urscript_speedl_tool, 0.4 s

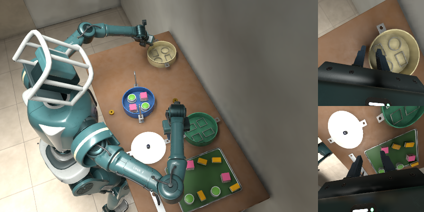R 58 1214 608, 0 100 1, 99 0 17, 48. L -84 1348 1302, 16 88 44, 94 0 -34, 28. Base. Camera 1435, -1 85 53, 100 1 0

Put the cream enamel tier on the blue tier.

speedl(in_tool([-0.036, 0.008, -0.011, 0.00, 0.00, 0.00]), a=5) # right
rq_move(143) # right
speedl(in_tool([0.001, 0.000, 0.001, 0.00, 0.00, 0.00]), a=5) # left
rq_move(190) # left
set_base([0.000, 0.000, 0.000])
